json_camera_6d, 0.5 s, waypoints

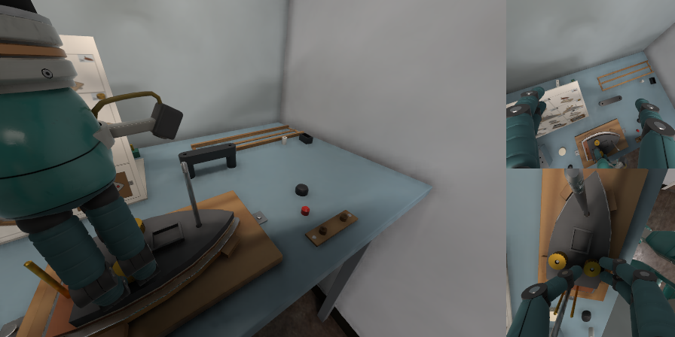R -125 84 161, 0 85 53, 72 36 -59, 24, tips 0 -21 145, 12 21 147, -12 21 147. L -241 -315 171, -1 46 89, 99 -12 8, 126, tips 0 75 145, 12 -74 147, -12 -74 147. Base. Head -8 32. Camera 225, 0 -85 -53
{"right": {"position": [-0.125, 0.084, 0.161], "rotation": [0.695, -0.380, 0.611, 0.719, 0.364, -0.591], "gripper": 0.024, "thumb": [0.000, -0.021, 0.145], "index": [0.012, 0.021, 0.147], "middle": [-0.012, 0.021, 0.147]}, "left": {"position": [-0.241, -0.315, 0.171], "rotation": [-0.139, -0.878, 0.458, 0.990, -0.117, 0.076], "gripper": 0.126, "thumb": [0.000, 0.075, 0.145], "index": [0.012, -0.074, 0.147], "middle": [-0.012, -0.074, 0.147]}, "base": [0.000, 0.000, 0.000], "head": [-0.140, 0.557]}

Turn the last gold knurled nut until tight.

{"right": {"position": [-0.125, 0.084, 0.162], "rotation": [0.629, -0.410, 0.660, 0.777, 0.330, -0.536], "gripper": 0.016, "thumb": [0.000, -0.017, 0.145], "index": [0.012, 0.015, 0.146], "middle": [-0.012, 0.016, 0.147]}, "left": {"position": [-0.241, -0.315, 0.171], "rotation": [-0.139, -0.878, 0.458, 0.990, -0.117, 0.076], "gripper": 0.126, "thumb": [0.000, 0.075, 0.145], "index": [0.012, -0.074, 0.147], "middle": [-0.012, -0.074, 0.147]}, "base": [0.000, 0.000, 0.000], "head": [-0.141, 0.556]}
